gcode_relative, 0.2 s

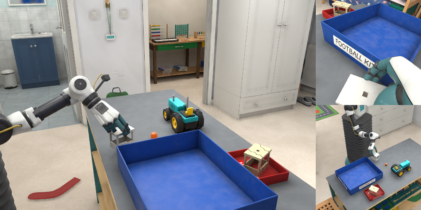R 542 -358 100, 44 1 -90, 3 -100 0, 54, tips 15 11 124, 23 80 125, 6 80 125, -9 40 59, -21 40 54. Base. Camera 79 -1169 561, 58 73 -37, 78 -63 -2

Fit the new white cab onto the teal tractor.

G91 G1 X0.4 Y0.0 Z35.5 A0.0 B0.0 C0.0 S39.4
M100 (thumb) -0.3 0.9 0.1
